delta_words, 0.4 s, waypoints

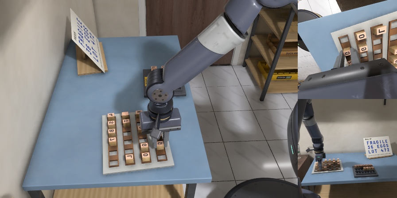R 26 662 539, 1 100 0, -99 1 -13, 21. Camera 698, -1 67 75, 100 1 0

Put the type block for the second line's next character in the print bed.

R up 19 close 10
